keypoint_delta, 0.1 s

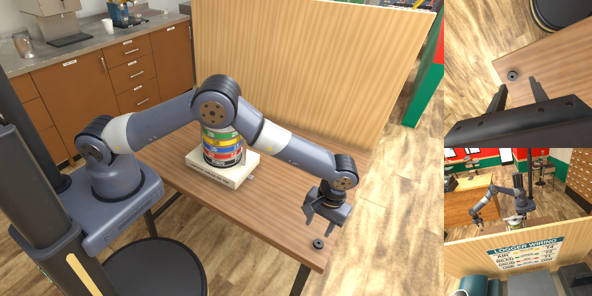R 278 668 449, -1 100 0, -75 -1 66, 48. Base. Camera 758, 0 63 77, 100 1 0

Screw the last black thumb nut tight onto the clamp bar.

R510537489506499504498500494 B500500500
